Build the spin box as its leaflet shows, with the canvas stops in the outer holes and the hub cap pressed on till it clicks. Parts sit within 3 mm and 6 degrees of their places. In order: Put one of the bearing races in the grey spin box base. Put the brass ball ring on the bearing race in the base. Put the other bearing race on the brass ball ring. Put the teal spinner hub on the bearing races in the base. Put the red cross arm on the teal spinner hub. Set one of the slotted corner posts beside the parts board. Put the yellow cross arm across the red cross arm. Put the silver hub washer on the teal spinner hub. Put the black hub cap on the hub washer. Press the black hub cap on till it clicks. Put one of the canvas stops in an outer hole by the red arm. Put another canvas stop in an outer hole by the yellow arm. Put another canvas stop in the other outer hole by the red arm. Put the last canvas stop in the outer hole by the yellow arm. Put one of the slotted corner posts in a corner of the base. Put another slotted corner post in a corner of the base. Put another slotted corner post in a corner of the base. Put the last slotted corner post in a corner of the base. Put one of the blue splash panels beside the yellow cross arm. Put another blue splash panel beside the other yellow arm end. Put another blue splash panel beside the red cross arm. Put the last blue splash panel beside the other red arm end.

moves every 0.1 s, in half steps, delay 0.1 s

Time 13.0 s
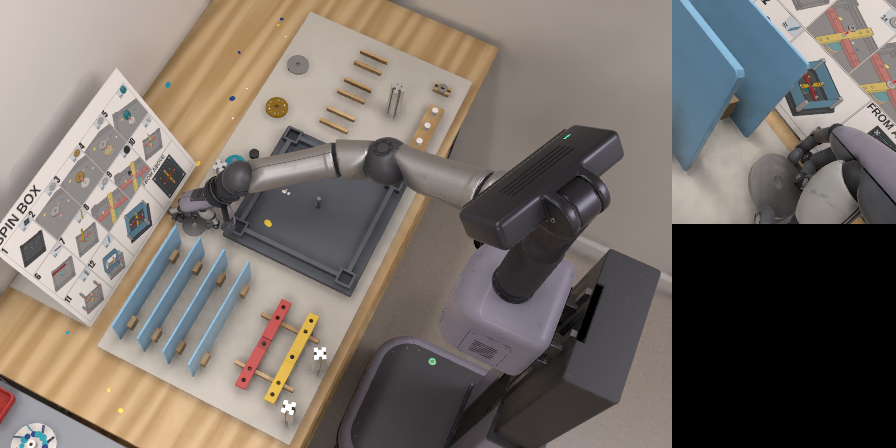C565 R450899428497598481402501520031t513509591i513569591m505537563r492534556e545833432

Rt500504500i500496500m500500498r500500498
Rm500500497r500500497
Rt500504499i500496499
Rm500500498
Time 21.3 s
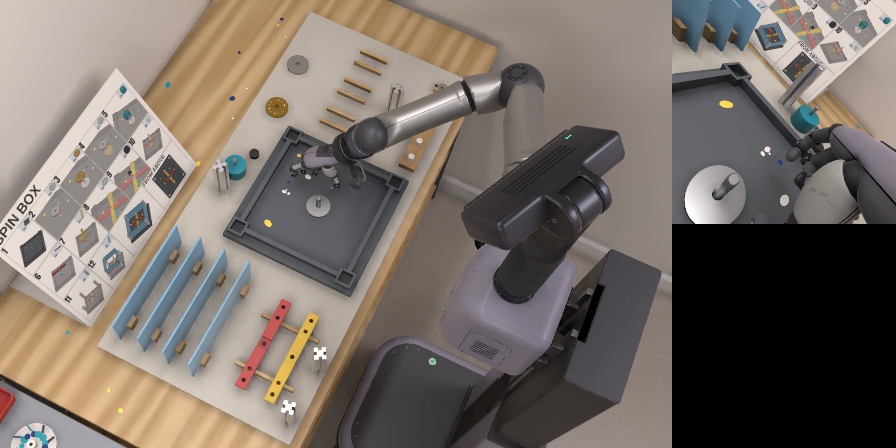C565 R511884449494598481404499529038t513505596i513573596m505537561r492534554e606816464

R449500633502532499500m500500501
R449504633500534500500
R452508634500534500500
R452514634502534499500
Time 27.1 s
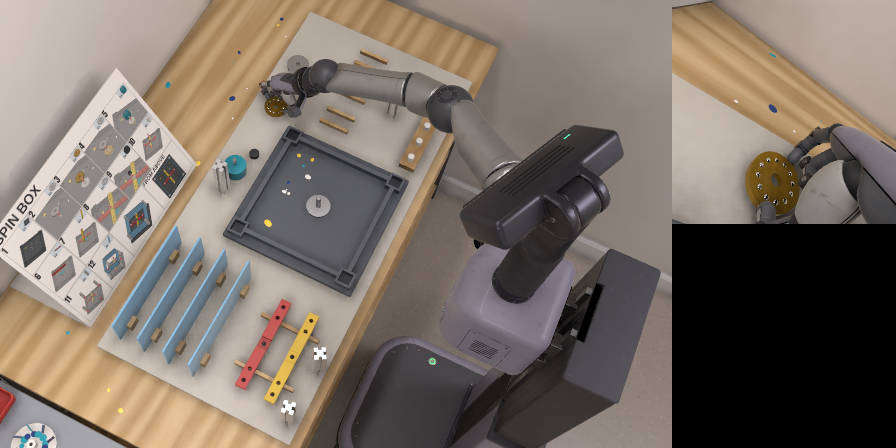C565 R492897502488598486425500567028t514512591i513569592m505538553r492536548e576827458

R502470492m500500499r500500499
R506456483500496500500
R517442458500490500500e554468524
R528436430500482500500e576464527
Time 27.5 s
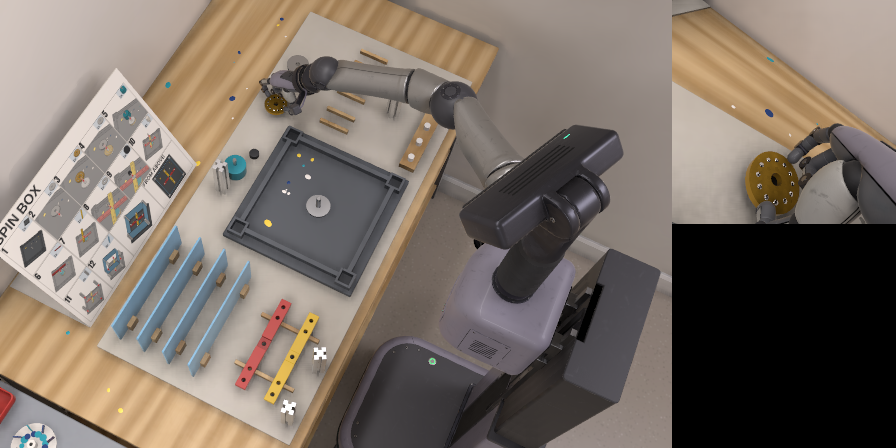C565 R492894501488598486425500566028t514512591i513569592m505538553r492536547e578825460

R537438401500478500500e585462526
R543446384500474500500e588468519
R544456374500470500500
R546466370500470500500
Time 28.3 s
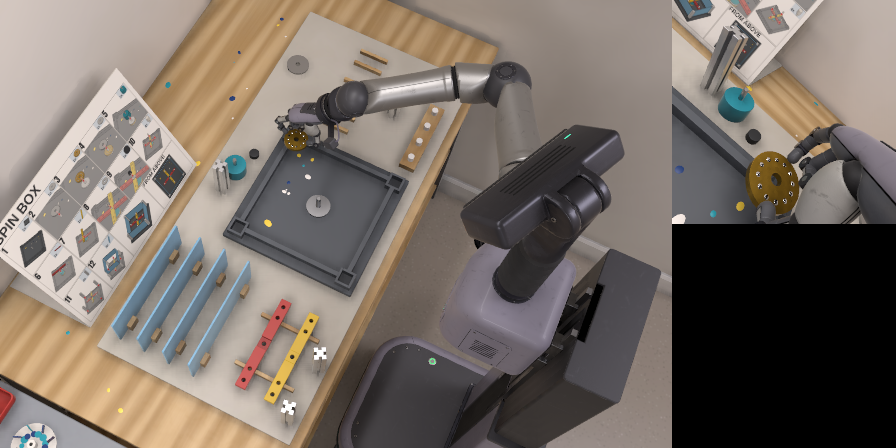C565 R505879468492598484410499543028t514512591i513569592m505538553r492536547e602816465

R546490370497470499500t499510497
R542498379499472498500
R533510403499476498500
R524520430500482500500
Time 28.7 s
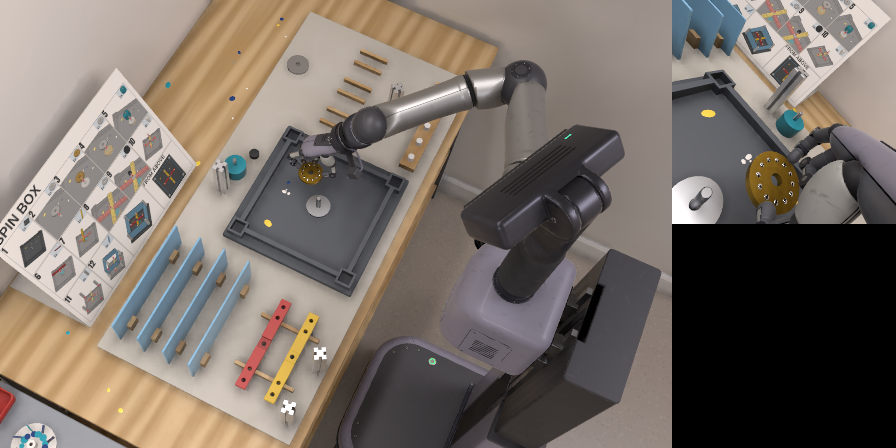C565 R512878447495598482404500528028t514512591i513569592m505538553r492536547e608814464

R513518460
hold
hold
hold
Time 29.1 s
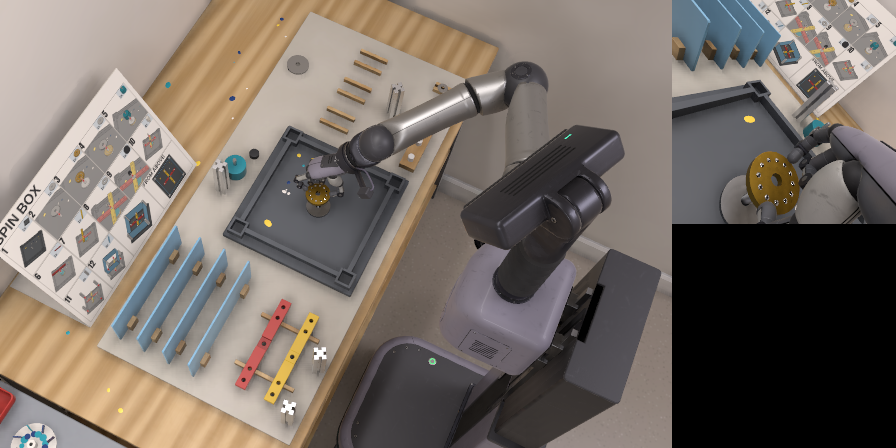C565 R515880438496598482402500520028t513512591i513569592m505538553r492536547e608815464

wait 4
R500500500
hold
hold
R499498498
hold
hold
R501504497504500500500
R502510496508500498500
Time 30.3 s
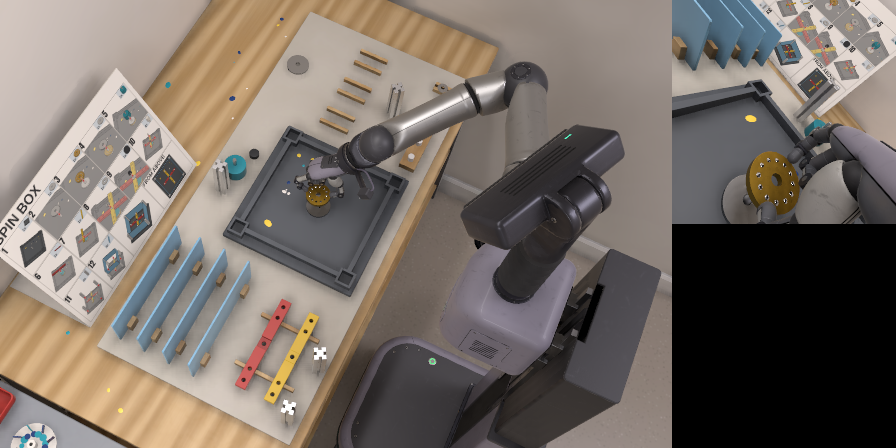C565 R515881438496598482402500520028t513512591i513569592m505538553r492536547e608815464

R504516495508500498500
R502514496
R501514497
R501512497
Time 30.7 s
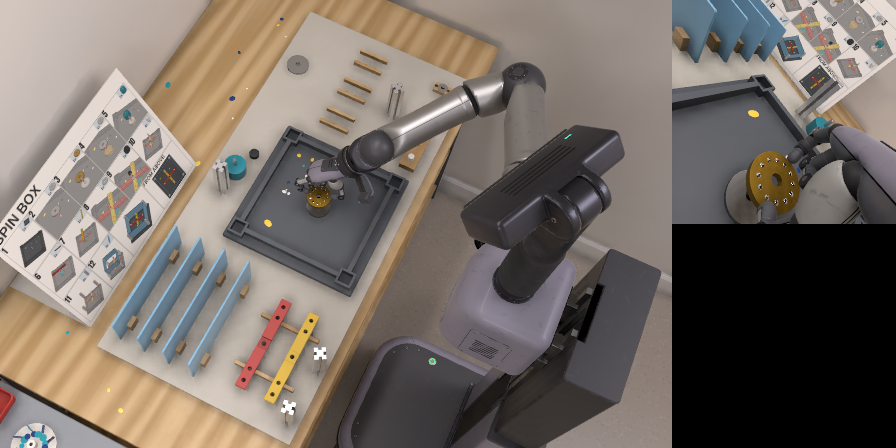C565 R516883438497599485402500520028t513512591i513569592m505538553r492536547e607816464

R501516497
R501522497
R499526498
R499526498
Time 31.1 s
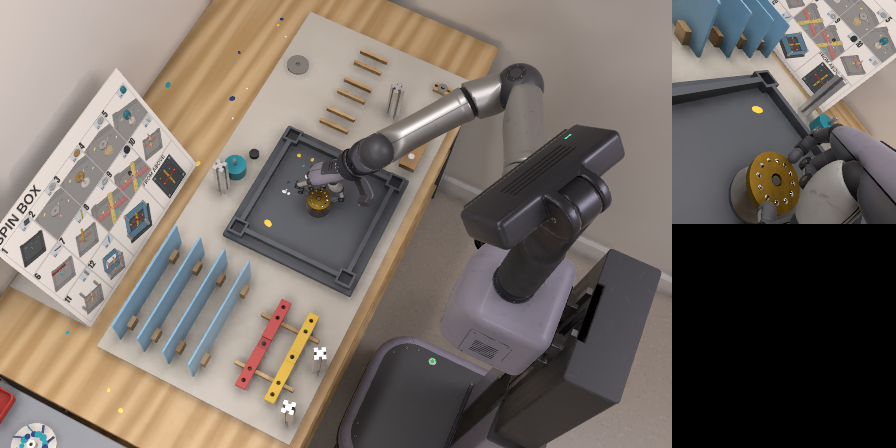C565 R516886438497599485402500520028t513512591i513569592m505538553r492536547e606817464

R499526498
R501526497e496516498
R501520497
R501514497
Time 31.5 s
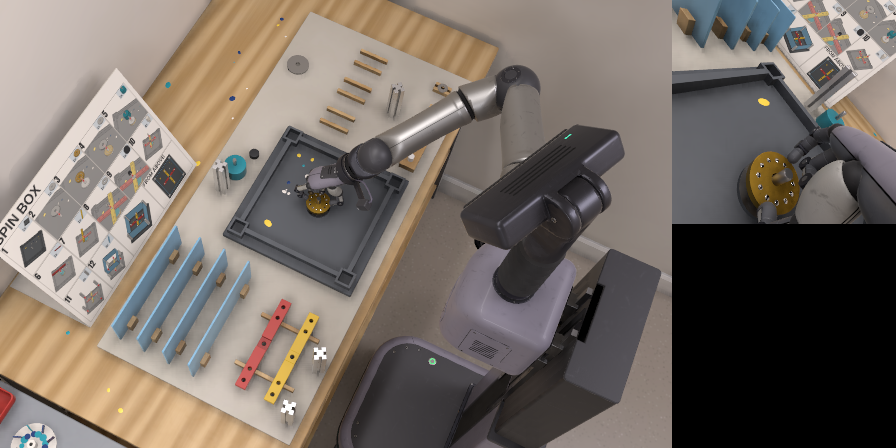C565 R516890438497599485402500520028t513512591i513569592m505538553r492536547e605818464

hold
R499502498
hold
hold
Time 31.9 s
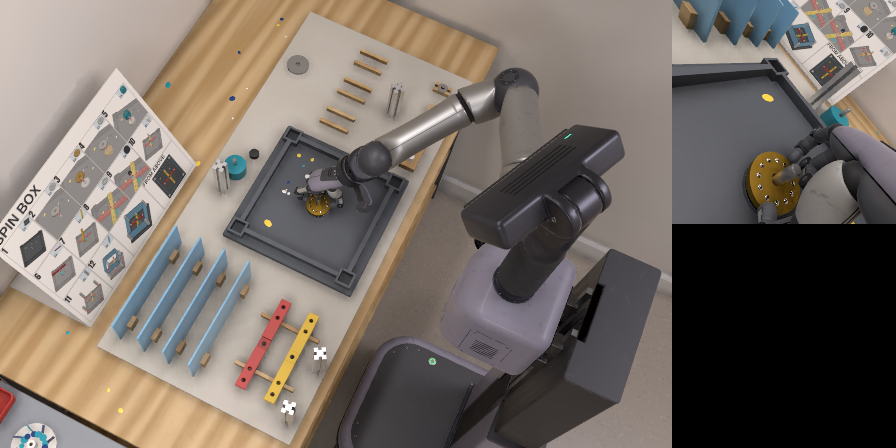C565 R516892438497599485402500520028t513513591i513569592m505538553r492536547e605820464

Rt500505499i501493499
Rt499500500i500499500
R499496498t499498500i500502502
R499492498t500497501i500504504
R502486499t500496502i500505505
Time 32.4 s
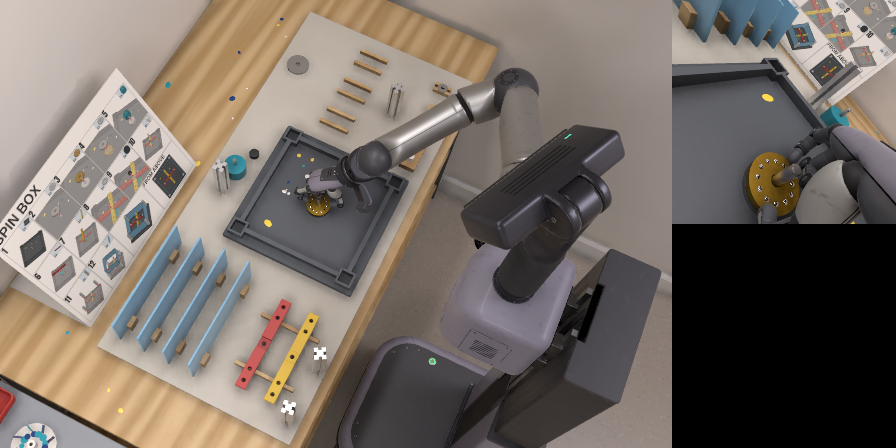C565 R516892438497599485402500520029t512512591i513569592m505538553r492536547e605820464

R502476499t501495504i500502502m500499504r500499503
R501462497t500496503m500500505r500499504
R499448498m500500505r500499504
R499448498m500500505r500499505
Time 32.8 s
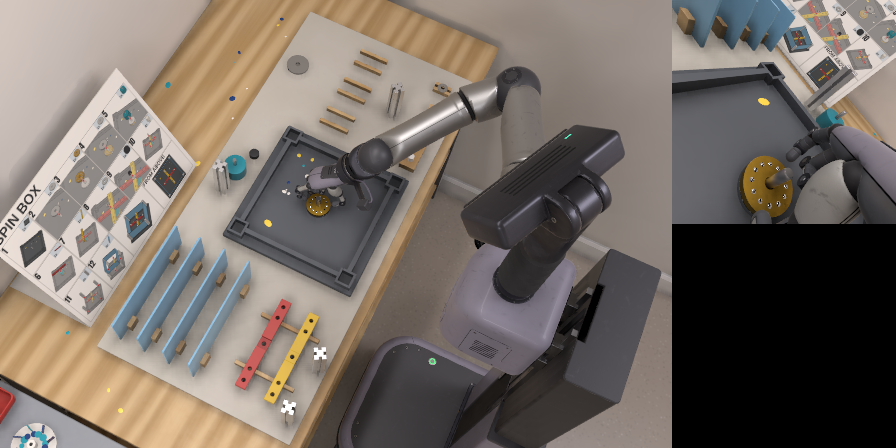C565 R516889438497599485402500520036t513506595i513573596m505537556r492535549e606819464

R499456498m500499504r500499504
R501474497m500499504r500499503
R501486497i500501500
Rr500500501
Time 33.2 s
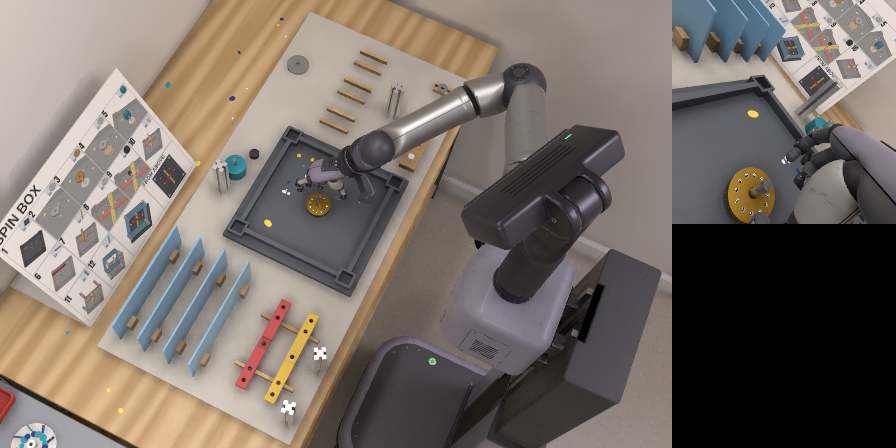C565 R516882438497599485402500520036t512506595i513573596m505536561r492534554e608816464

hold
hold
B500499500
B500492500
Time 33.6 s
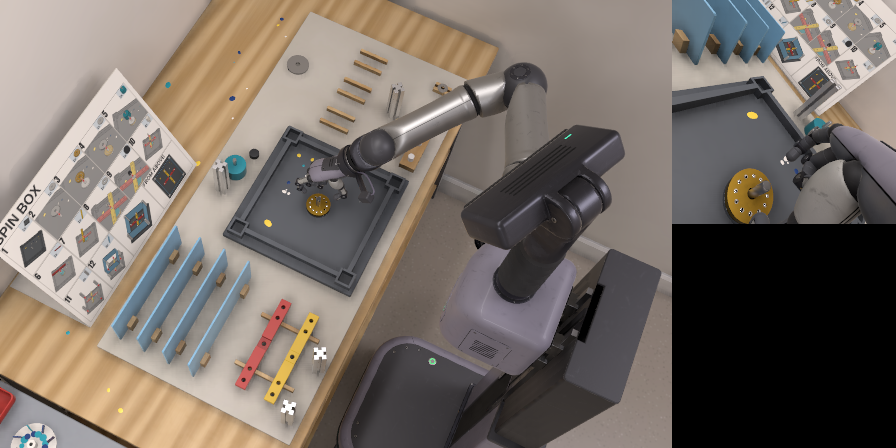C565 R516881438497599485402500520037t512506595i513574596m505536562r492534555e608816464

B500478500
B501462500
B501450500
B501443500
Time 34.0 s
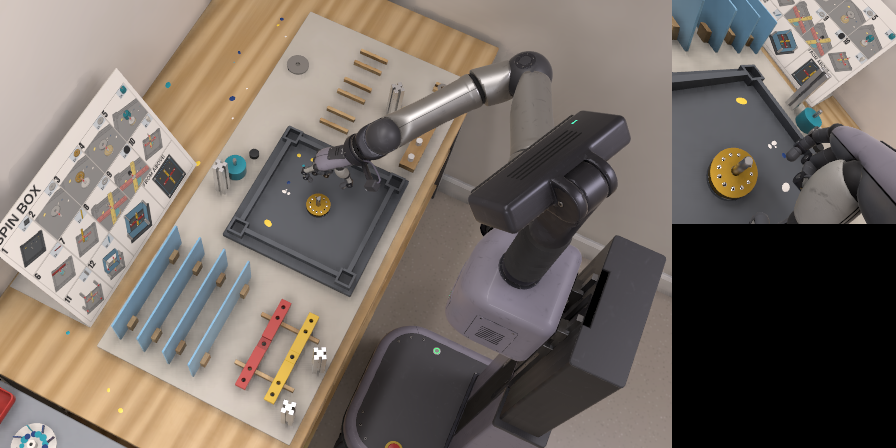C565 R520881447497599486402500520037t512506595i513574596m505536562r492534555e611816472

B501442500
B501447500
B501457500
B501470500
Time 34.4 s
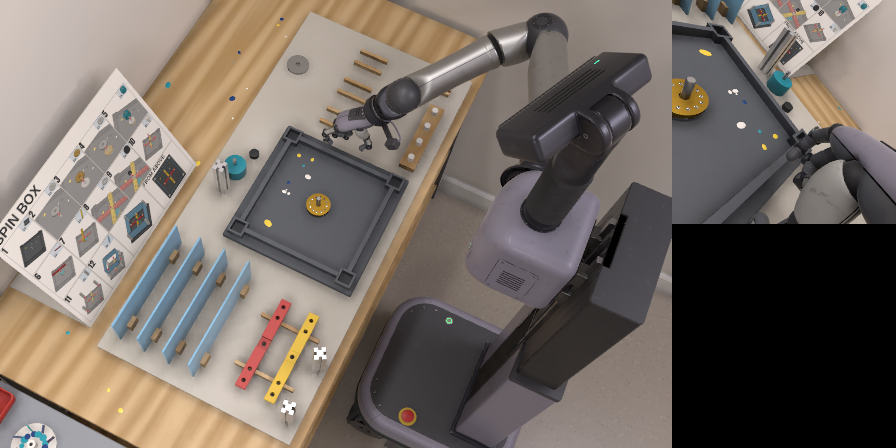C565 R531881470497599485402500520037t512506595i513574596m505536562r492534555e621816493

B500485500
hold
hold
hold
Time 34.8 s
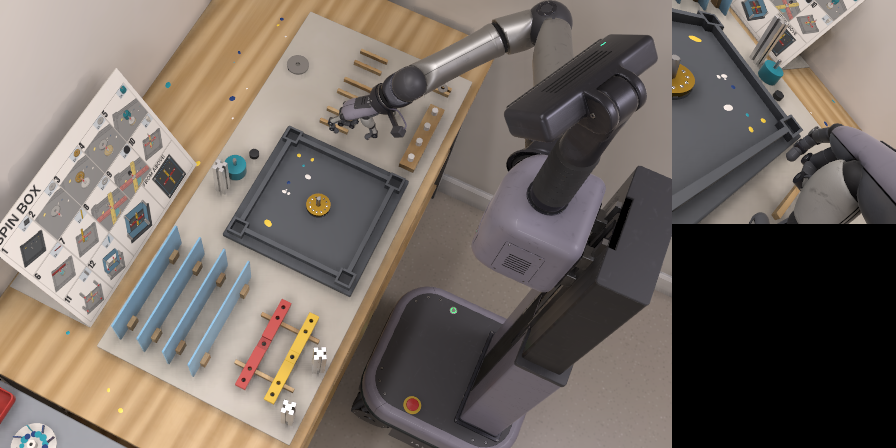C565 R533881474497599485402500520037t512506595i513574596m505536562r492534555e624816501

hold
hold
hold
hold
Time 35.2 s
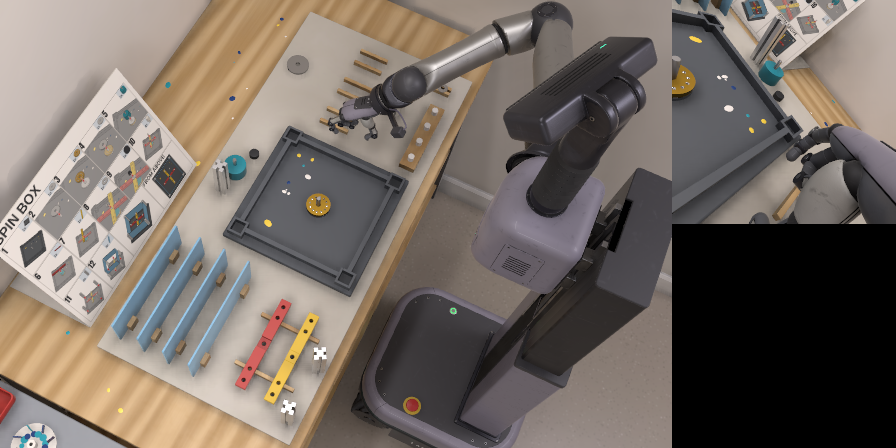C565 R533881475497599485402500520037t512506595i513574596m505536562r492534555e625816500

R490500515500504500500
R480502537500510500500
R465504570498518501500
R450506592498526501500
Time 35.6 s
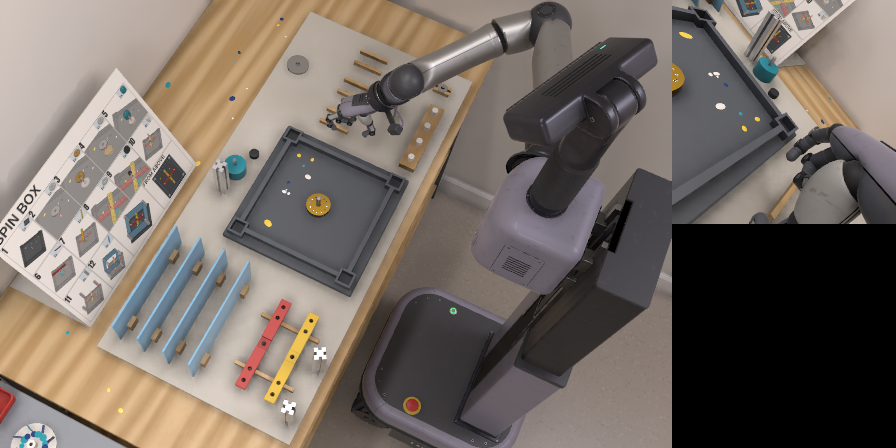C565 R531882478497599485403500523037t512506595i513574596m505536562r492534555e624816500

R443508611498530501500
R438508618498532501500
R437508624499534503500
R437508624499534503500
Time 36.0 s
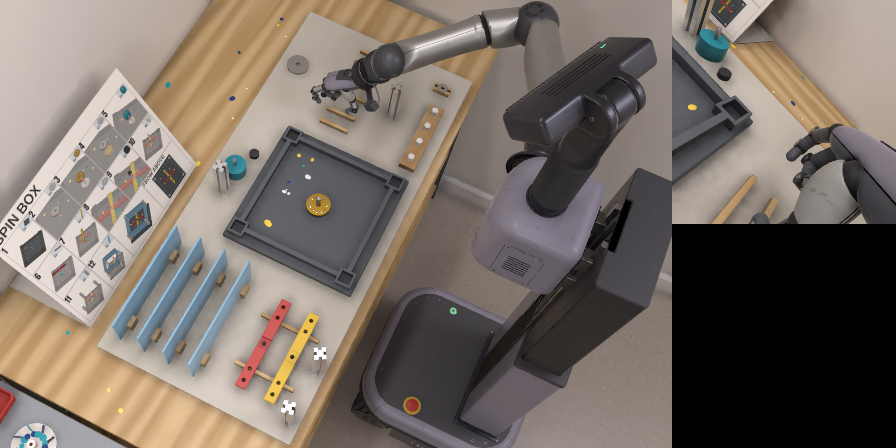C565 R522883496494599484408501538037t512506595i513574596m505536562r492534555e618817501

R437510624499534503500e433518493
R438514623499534503500e424520489
R438520618499532503500e415526483
R444526610499530503500e414530477
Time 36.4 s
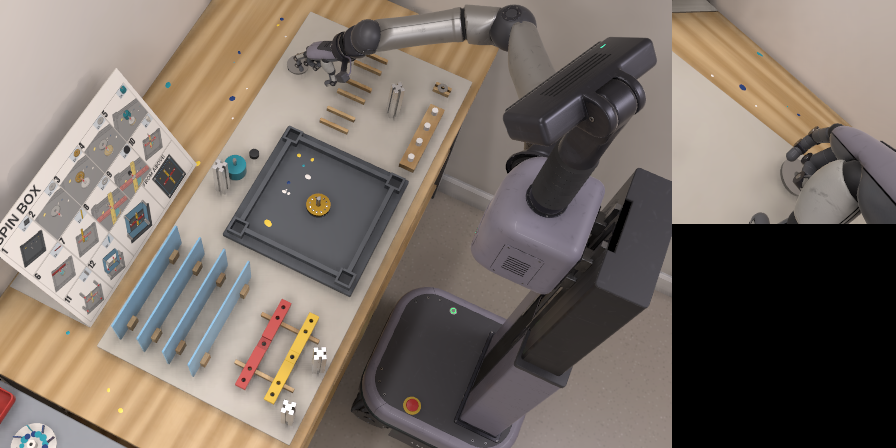C565 R511885516490598485417500555037t512506595i513574596m505536562r492534555e607819500

R455532585501524502500
R469534558500518500500
R483526531
R494514513
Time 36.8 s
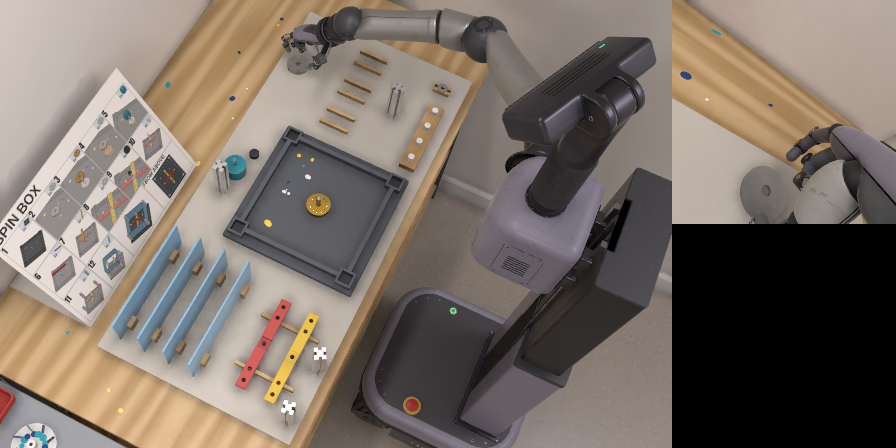C565 R504890530488598485424501565037t512506595i513574596m505536562r492534555e595823496

hold
hold
hold
hold
R502510499503500501500
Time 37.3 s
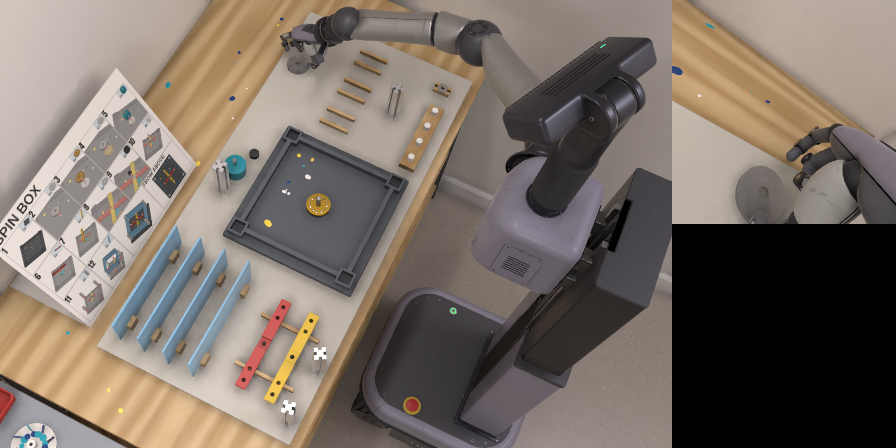C565 R503892531488598485425500566037t512506595i513574596m505536562r492534555e592825495

R503522501
R503534501
R500534500
R499528498
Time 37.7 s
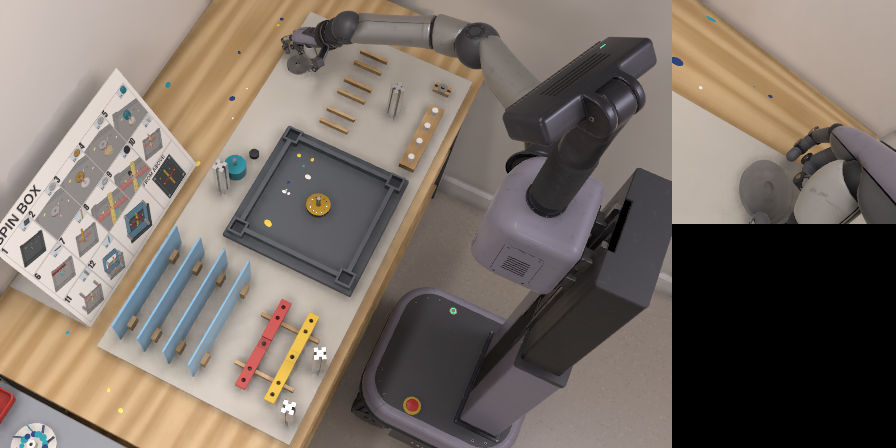C565 R504896532487598486425500566037t512506595i513574596m505536562r492534555e591826494

R501518497
R501508497
hold
hold
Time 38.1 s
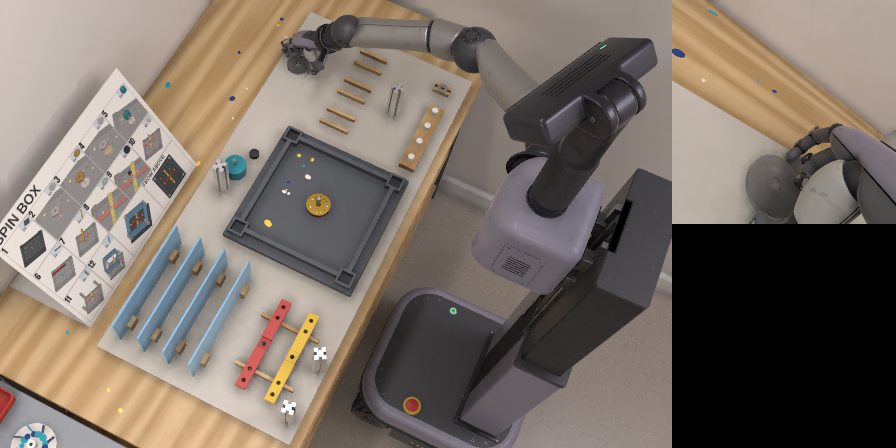C565 R504898532487598486425499566036t512506595i513574596m505536562r492534555e590828493

Rt501499501
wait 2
Rt500504496i500495495
hold
Rt500504496i500495496
Rt500505498i500496499
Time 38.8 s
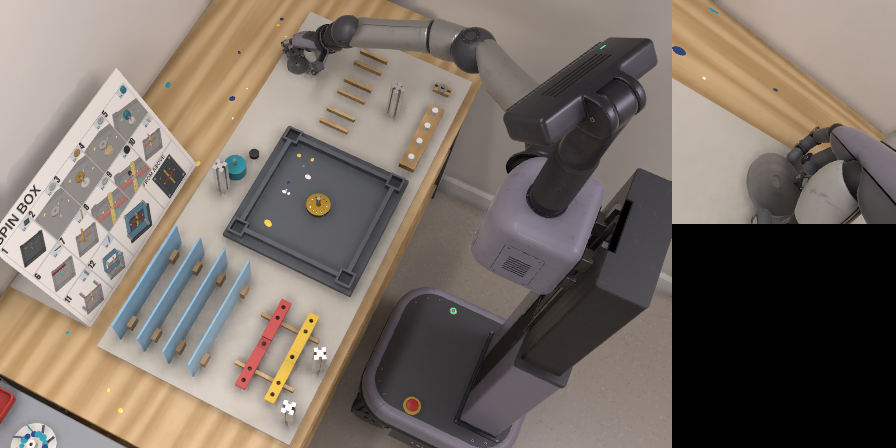C565 R504899532488598486425500566032t513508592i513570592m505536562r492534555e590828493

Rt500502500i500499500
Rt500503500i501496500m500500498r500500499
Rr500500498
Rt500505499i501494499m500500497r500500497
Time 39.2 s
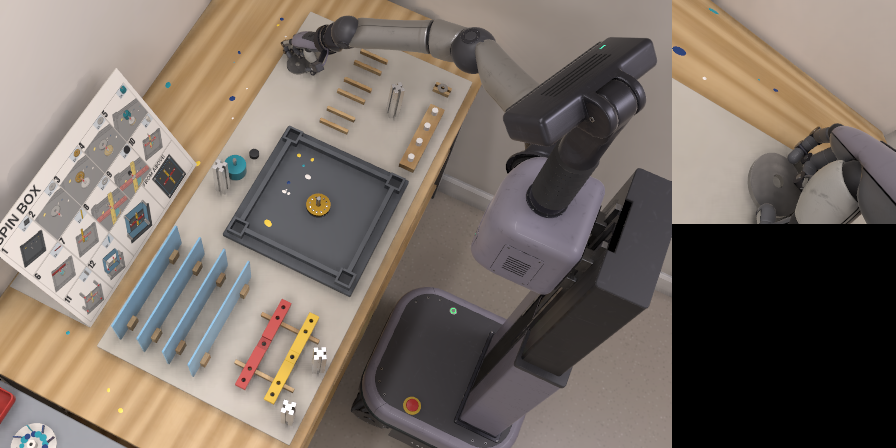C565 R503899532487598487425499566029t513511591i513568591m505536561r492534555e590828493

hold
Rm500500498
Rt499505499i500494499m500500498r500501498
Rt499506499i500493499
Ri501492498m500500498
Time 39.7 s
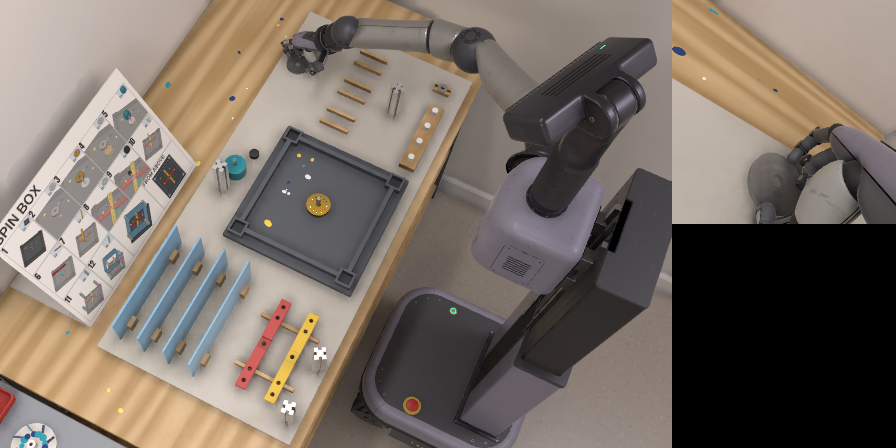C565 R503899532487598487425499566028t514511591i513568591m505536558r492534551e590828493

Rt500507498i501491498r500500498
hold
Rt500509498i502490498m500501498r500501498
R499498498
Rt499510498i501488497m500500498r500501499
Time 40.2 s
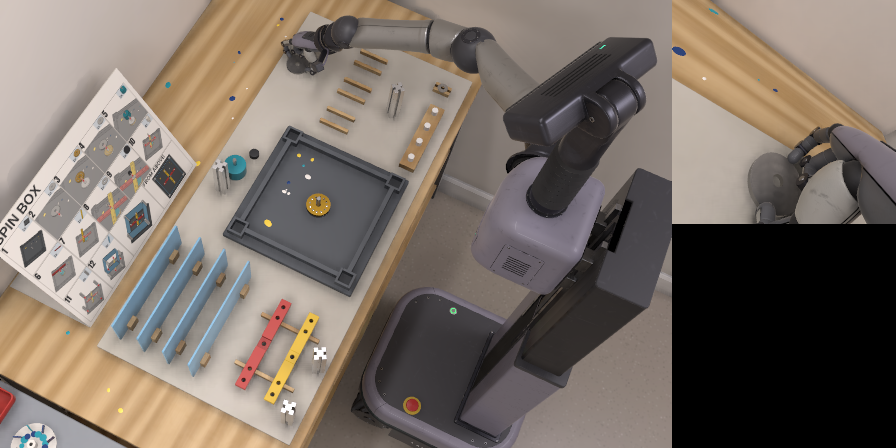C565 R504899532487598487425499566028t514512591i513569591m505537556r492535549e590828493

R501496497i501488497m500500498r500500499
hold
R502494499
hold
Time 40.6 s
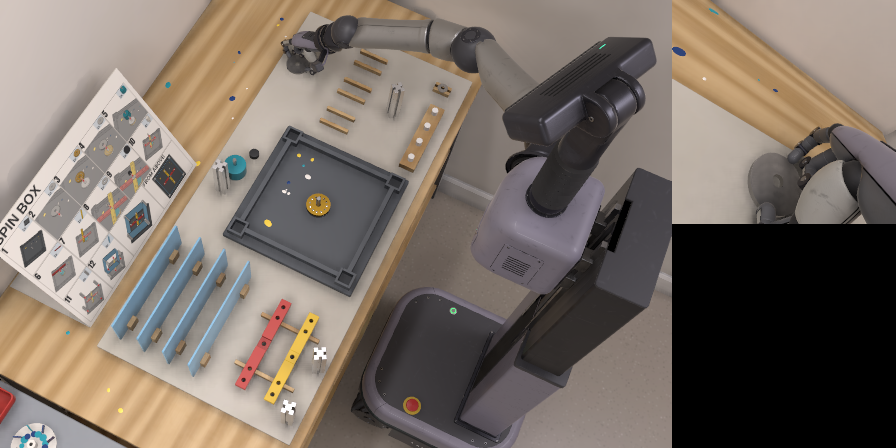C565 R503899532487598486425500566028t513512591i513569592m505537554r492536548e590828493

R499492498
R501490497
R500484496
R503472489500498500500
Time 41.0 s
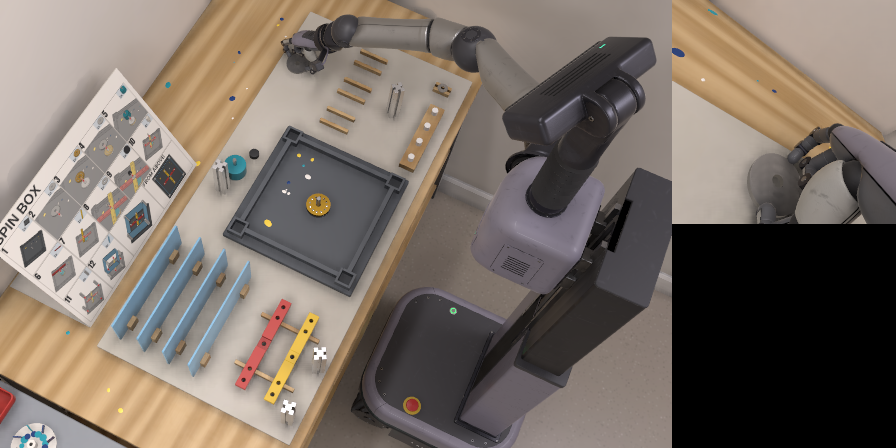C565 R503898532487598486425499566028t513512592i513568592m505537553r492536548e590827493

R504460475500494500500
R509450445500486500500m500501499r500501499e544474523
R511446412500480500500e552470525
R514450387500474500500e555472523
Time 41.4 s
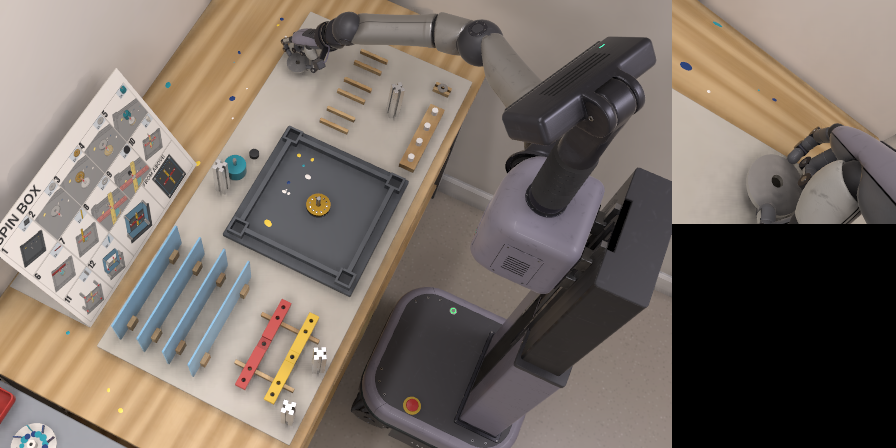C565 R504893529488598486423499564029t513512592i513568592m505537553r492536548e594824496

R517456371500470500500e552480518
R519464363499468498500e545484513
R518468361499466498500
R517472360499466498500
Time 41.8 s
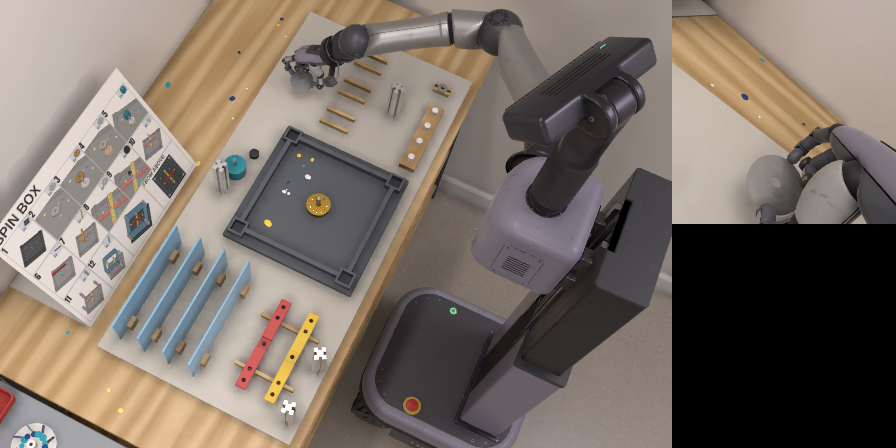C565 R506886510490598485414499552029t513512592i513568592m505538552r492537547e602820499

R517476360500466500500
R517478357498466501500
R517480357497466499500
R517480360497466499500
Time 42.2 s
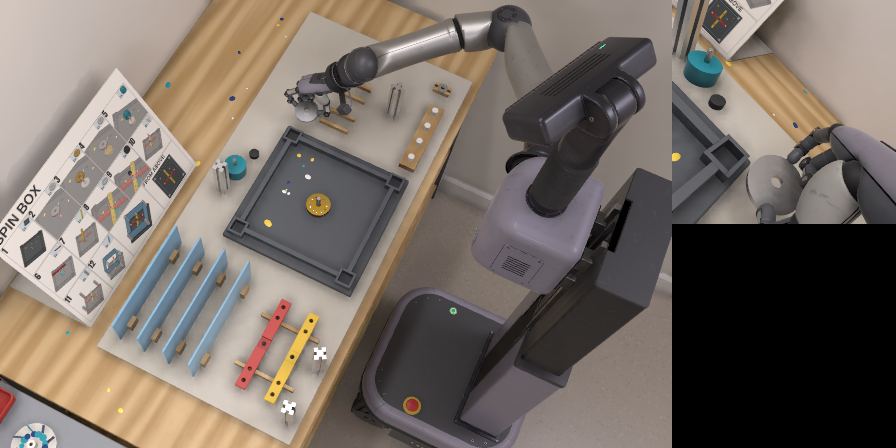C565 R509882487493598483406499535029t513512592i513568592m505538552r492537547e605818500

R517484360499466498500e484508496
R517486360499466498500
R517488360500466500500
R516492363500466500500
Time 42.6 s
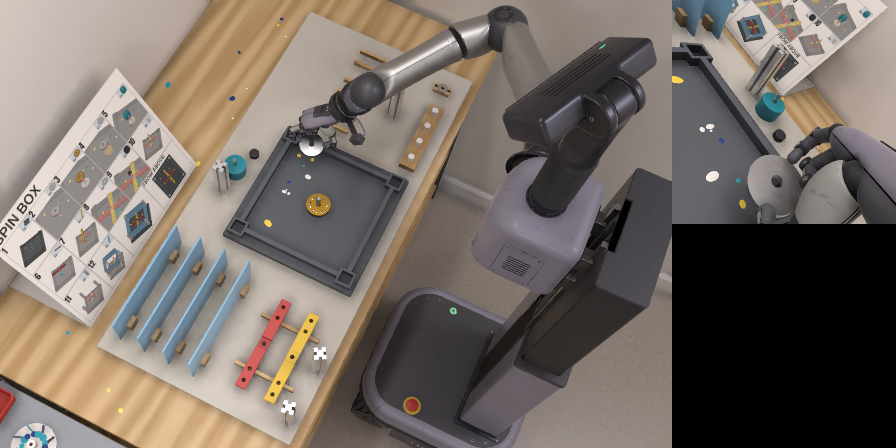C565 R512879464497598482401500516029t513512592i513568592m505538552r492537547e603819499

R517500371500468500500
R512510395500474500500
R509516425497482499500
R507514456
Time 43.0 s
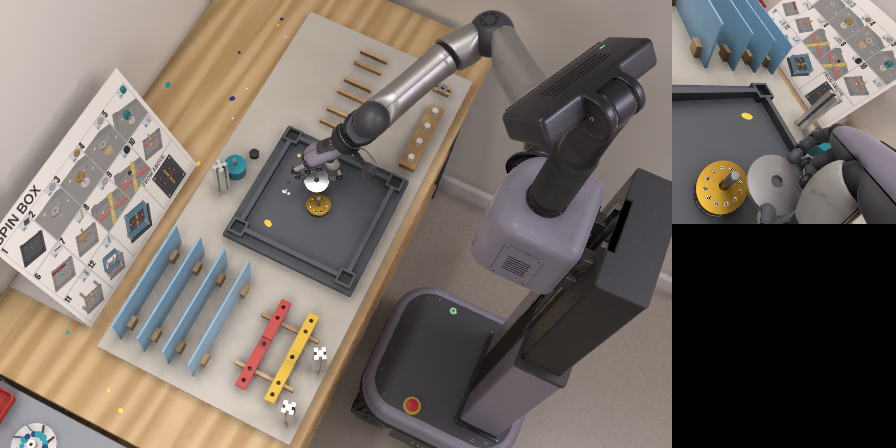C565 R514879444500598482400500498029t513512592i513568592m505538552r492537547e596820497

R504508479
R502502492500498500500
hold
hold
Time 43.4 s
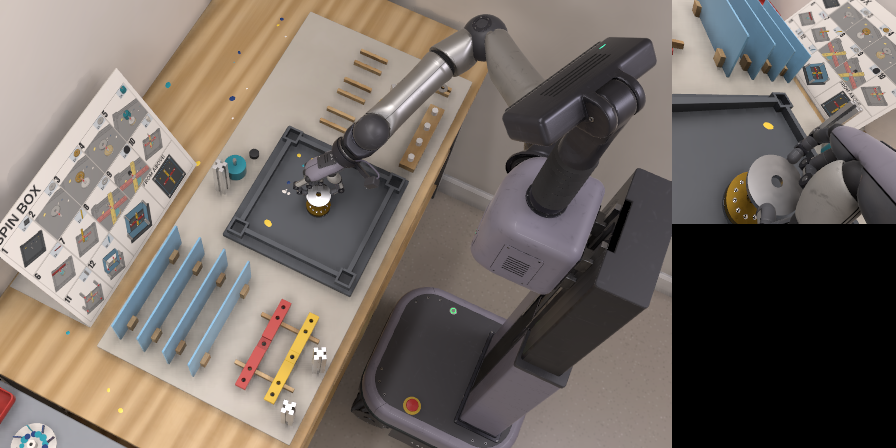C565 R515881438502598480400500494029t513512592i513568592m505538552r492537547e594822496

R499496498491500501500
R500494500481500500500
R503494501474500499500
R503494501474500499500
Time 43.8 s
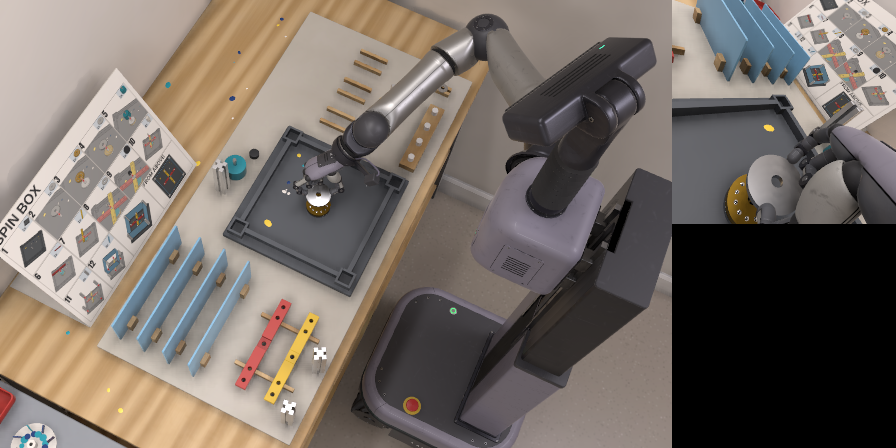C565 R515881438502597475400500494029t513512592i513568592m505538552r492537547e595822497

R502498499481502500500
R500504500
R501510497495500499500
R501514497e503514498
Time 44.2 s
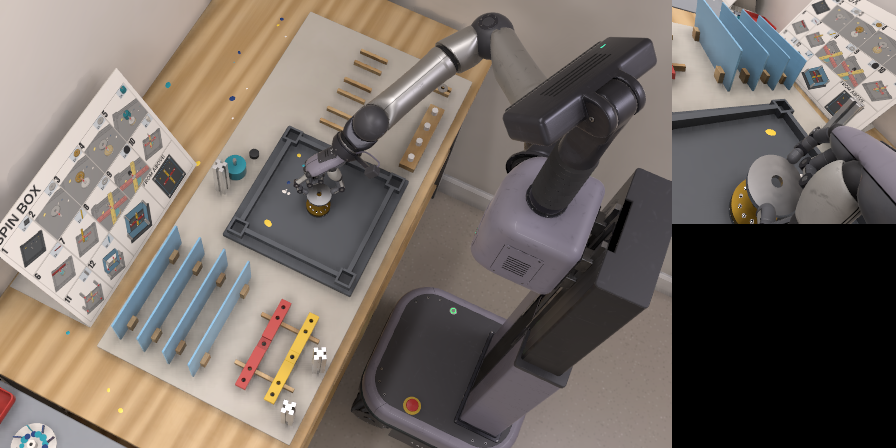C565 R515881438502594465400500494029t513512592i513568592m505538552r492537547e597822497

R501518497e501514497
R501524497
R499528498
R501532497
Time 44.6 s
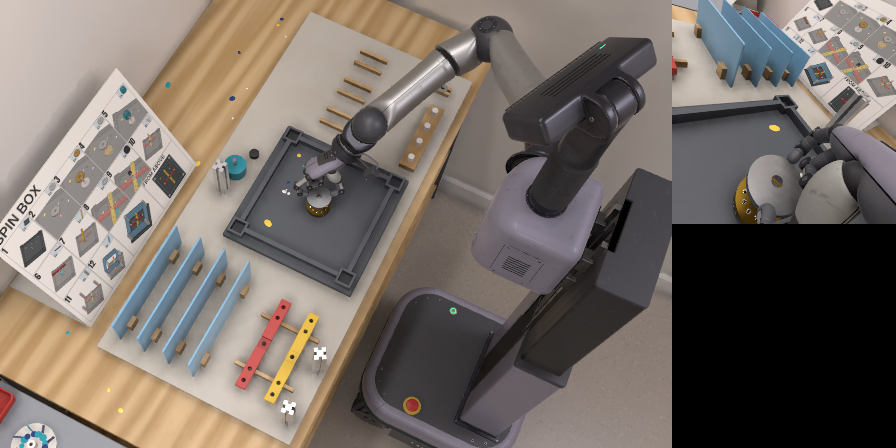C565 R515884438502593464400500494029t513512592i513568592m505538552r492537547e597824497

R501532497
R501532497
R500526500
R502518499
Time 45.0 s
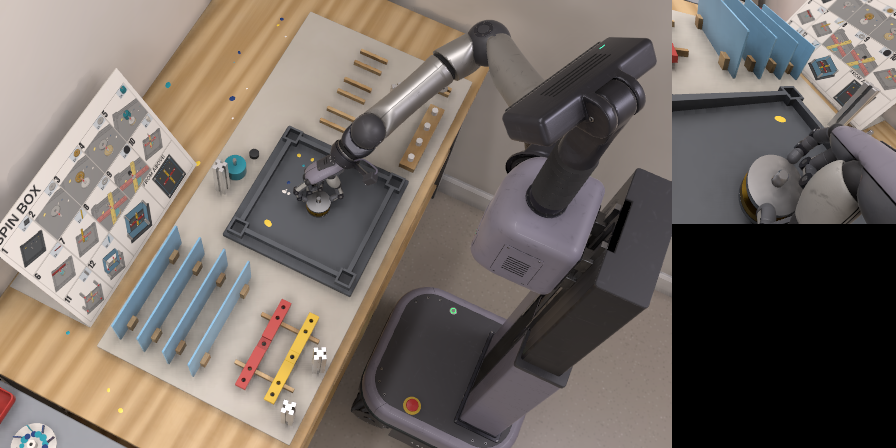C565 R515890438503593464400500494029t513512592i513568592m505538552r492537547e597826496

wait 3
R499498498t500508498i501491498
Rt500503499i500497499
R499496498t500499500i500501500
R499494498t499498500i500502501
